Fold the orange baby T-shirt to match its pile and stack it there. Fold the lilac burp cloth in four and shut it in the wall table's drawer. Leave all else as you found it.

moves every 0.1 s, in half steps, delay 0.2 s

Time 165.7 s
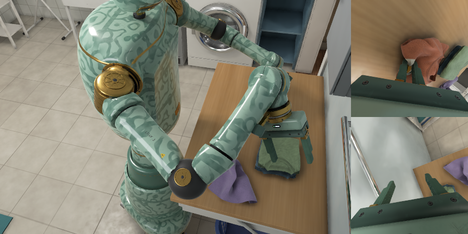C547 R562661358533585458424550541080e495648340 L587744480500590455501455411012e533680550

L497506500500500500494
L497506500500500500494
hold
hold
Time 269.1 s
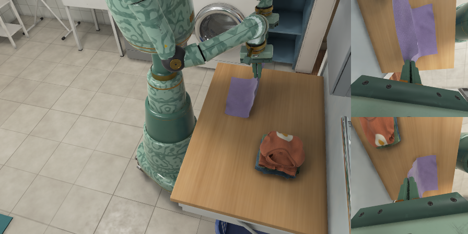C547 R568688473518598500406517529003e487651462 L583687525510598483426519565002e559615602

R528524491501502502500e523492523 L527526492
R525524490e523492530 L522524493501502502500
R522522493500500500500e521492524 L522524493
R521522494498500501500 L521522494500504500500
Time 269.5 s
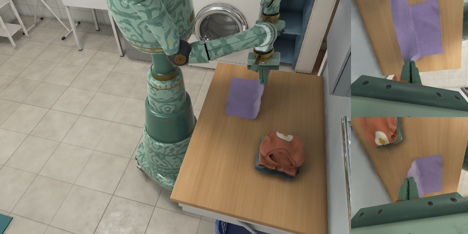C547 R574694471516599501406515529003e492649468 L589694523508598484427517567002e559617596

R519520492 L519520495500504500500
R518518494500500500500 L516518495501502502500
R510510497 L510510497
R504502499500500500500
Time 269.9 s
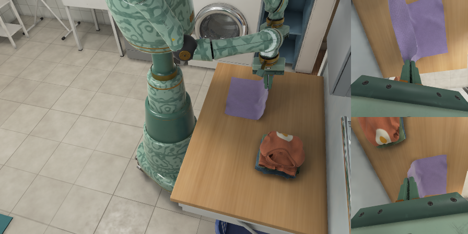C547 R578699470515599501405514529003e496647470 L593698522506598484428516568002e558619591

hold
hold
hold
hold
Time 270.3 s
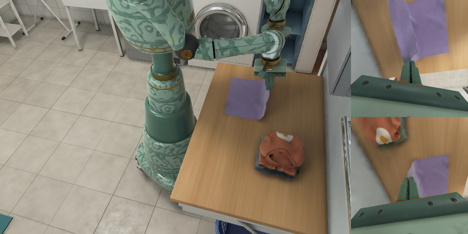C547 R578699470515599501405514529003e497647470 L594699522506599484428516568002e558619590

R504510499501500502500 L500512500501502502500
R509522498501500504500 L498524501501504502500
R512528499501500504500 L497530502502506503500
R508526501501500504500 L497528502504506502500
R500526503501500504500 L491526502504506502500
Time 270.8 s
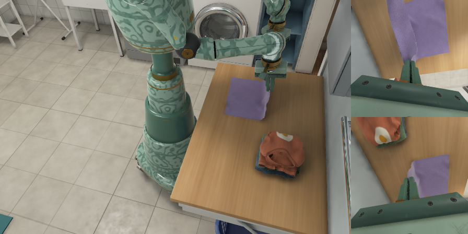C547 R580703469513599501405512529003e500645471 L594702522505599485430514569002e557621588

R492522503501500504500 L485524507502506503500
R478522507502500506500 L473524508504508505500
R467522513503500508500 L464524513504510505500
R458524515503498508500 L454524516504510505500
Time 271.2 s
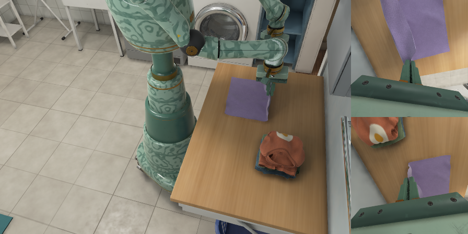C547 R579708470509600502405508529003e502644472 L592708523502599487433511573002e556623586

R454524516502498509500e474516500 L449524516504510505500
R455528514502498509500 L451528515505510506500
R457532513503498510500 L454532516505510506500
R461534512505498509500 L457534513505510506500
